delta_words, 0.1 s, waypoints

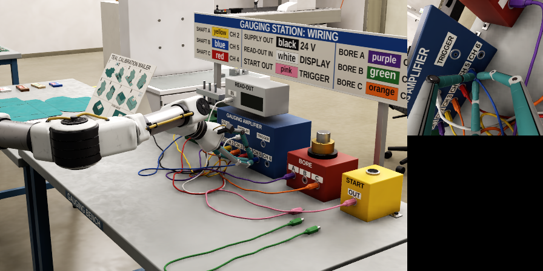R 129 549 1616, 70 56 45, -47 83 -30, 7, tips 0 -7 198, 9 6 199, -9 7 199. Base. Camera 1447, 0 28 96, 100 1 0

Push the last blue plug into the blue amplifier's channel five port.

R right 4 away 3 tipaway 0 open 31t500479501i515508500m485507500 B500500500
